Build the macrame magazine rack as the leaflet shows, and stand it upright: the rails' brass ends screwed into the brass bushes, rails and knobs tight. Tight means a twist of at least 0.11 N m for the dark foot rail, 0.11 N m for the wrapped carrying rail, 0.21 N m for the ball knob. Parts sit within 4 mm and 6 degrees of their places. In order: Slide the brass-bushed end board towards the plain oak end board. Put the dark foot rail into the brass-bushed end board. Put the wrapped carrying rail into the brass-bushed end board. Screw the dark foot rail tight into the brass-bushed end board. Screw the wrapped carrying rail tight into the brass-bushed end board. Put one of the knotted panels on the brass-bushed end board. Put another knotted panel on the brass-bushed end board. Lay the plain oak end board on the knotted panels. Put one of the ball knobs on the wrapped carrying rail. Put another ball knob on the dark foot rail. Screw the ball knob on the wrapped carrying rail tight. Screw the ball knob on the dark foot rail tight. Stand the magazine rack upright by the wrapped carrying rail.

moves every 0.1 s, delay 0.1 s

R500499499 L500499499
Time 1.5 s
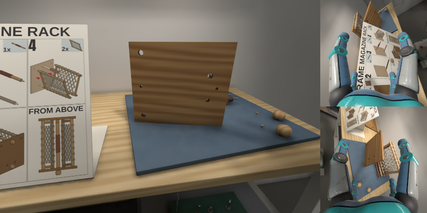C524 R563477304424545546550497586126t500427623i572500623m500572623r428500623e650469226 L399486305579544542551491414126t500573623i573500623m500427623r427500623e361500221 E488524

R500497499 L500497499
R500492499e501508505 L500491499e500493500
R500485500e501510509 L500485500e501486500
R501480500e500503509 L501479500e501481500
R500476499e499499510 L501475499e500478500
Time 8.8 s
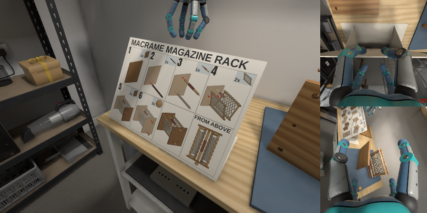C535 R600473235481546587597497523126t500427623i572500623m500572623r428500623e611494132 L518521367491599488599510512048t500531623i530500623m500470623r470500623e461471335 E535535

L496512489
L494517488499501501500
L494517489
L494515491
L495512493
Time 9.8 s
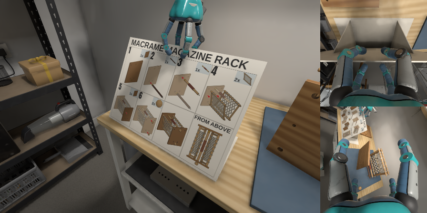C535 R600473235481545587597497523126t500427623i572500623m500572623r428500623e611494132 L515531361490599487599512511048t500531623i530500623m500470623r470500623e455478336 E535535

Lt500494500i494500500m500505500r505500500
Lt500494500i494500500m500506500r506500500
Lt500494500i494500500m500505500r505500500
Lt500494500i494500500m500506500r506500500
Lt500494500i494500500m500506500r506500500
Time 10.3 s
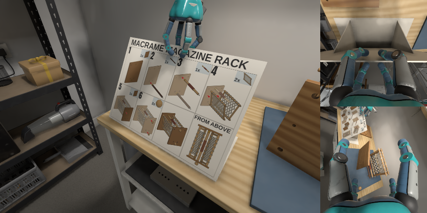C535 R600473235481545587597497523126t500427623i572500623m500572623r428500623e611494132 L515531361490599487599512511032t500522623i523500623m500477623r477500623e455478336 E535535

Lt500494500i494500500m500506500r506500500
Lt500494500i494500500m500506500r506500500
Lt500494500i494500500m500506500r506500500
Li494500500m500506500r506500500
Lt500500499i494500499m500506499r506500499
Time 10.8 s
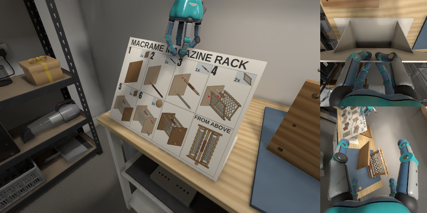C535 R600473235481546587597497523126t500427623i572500623m500572623r428500623e611494132 L515531361490599487599512511015t500513624i514500624m500485624r485500624e455478336 E535535

Li493500499m500506499r506500499
Li498500499m500506499r506500499
Lt500499499i497500498m500502499r502500499
Lt500490495i485500491m500513492r513500492
Lt500482490i474500482m500523483r523500483
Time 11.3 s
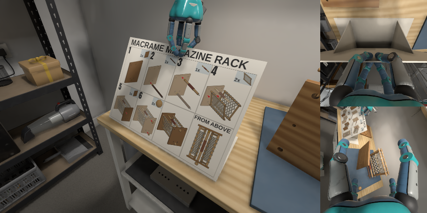C535 R600473235481546587597497523126t500427623i572500623m500572623r428500623e611494132 L515531361490599487599512511009t500513623i512500624m500491624r491500624e455478336 E535535

Lt500479486i468500474m500529476r529500476
Lt500482489i471500479m500526480r526500480
Lt500486492i477500484m500521485r521500485
hold
hold
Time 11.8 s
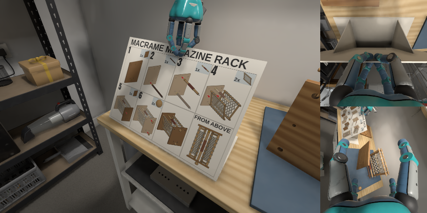C535 R600473235481545587597497523126t500427623i572500623m500572623r428500623e611494132 L515531361489598486599513511006t500511622i510500623m500492623r491500623e455478336 E535535

hold
hold
L500498500
hold
hold
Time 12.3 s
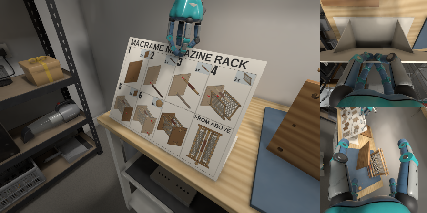C535 R600473235481546587597497523126t500427623i572500623m500572623r428500623e611494132 L515531361489598486599513511006t500511622i510500623m500492623r491500623e455478336 E535535

hold
L499497498
L498496497502500499500
L497496496
L497497496
